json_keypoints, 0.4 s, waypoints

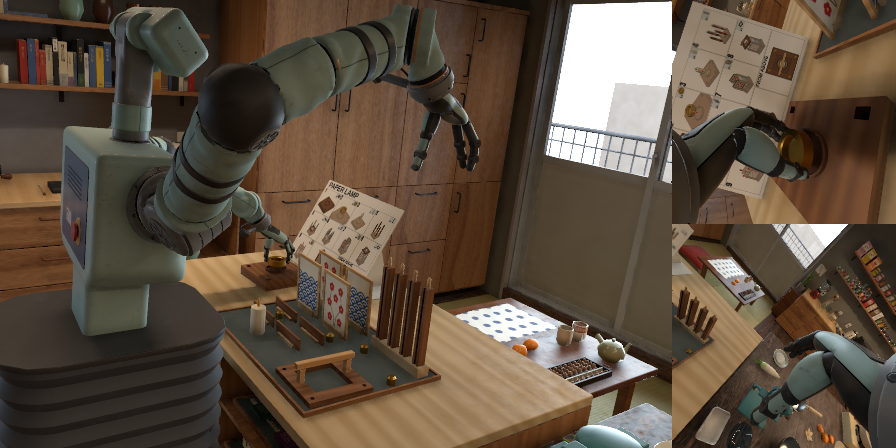R 379 -406 525, 0 0 -100, 100 0 0, 81, tips 13 -10 103, 18 89 104, 3 89 105. L 556 454 66, 12 23 -96, -90 44 -1, 51, tips 13 -9 107, 20 -73 106, 2 -73 106. Base. Camera -240 -1074 664, 53 81 -27, 85 -53 8
{"right": {"points": [379.1, -406.4, 645.1, 329.0, -406.4, 525.0, 429.6, -406.5, 525.2], "thumb": [12.6, -10.3, 103.3], "index": [17.8, 89.0, 104.3], "middle": [3.4, 89.5, 105.3]}, "left": {"points": [541.8, 426.1, 181.3, 524.4, 470.0, 65.4, 588.3, 438.6, 65.8], "thumb": [12.6, -9.1, 106.8], "index": [20.4, -72.8, 106.4], "middle": [2.2, -73.0, 106.4]}, "base": [0.0, 0.0, 0.000]}

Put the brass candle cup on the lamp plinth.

{"right": {"points": [379.4, -407.5, 644.8, 329.1, -407.3, 524.9, 429.7, -407.4, 524.8]}, "left": {"points": [542.2, 424.3, 180.6, 531.3, 465.0, 64.7, 582.3, 439.9, 65.0], "thumb": [13.1, -20.2, 106.6], "index": [19.8, -66.4, 106.4], "middle": [2.5, -68.0, 106.0]}, "base": [0.2, -0.9, -0.001]}
